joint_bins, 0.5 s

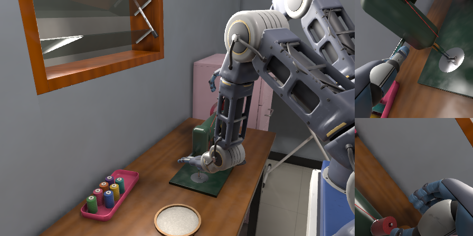R joints 40 36 -8 88 52 41 -85, 677 -495 307, 0 0 -100, 100 5 0, 46, tips 13 10 104, 18 69 105, 3 69 105, -10 70 102. L joints -32 53 2 120 4 -42 -3, 632 -167 87, 17 -11 -98, -83 52 -20, 23, tips 47 -87 62, 22 -117 85, 3 -129 86, -15 -122 82. Torso joints 586. Camera 349 555 608, 42 -83 -36, -89 -45 0

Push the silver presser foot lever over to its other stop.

128 128 128 128 128 128 128 147 128 128 128 128 128 128 128 128 128 128 128 128 126 115 128 132 131 138 127 76 128 128 128 128 127 126 128 128 128 128 128 128 128
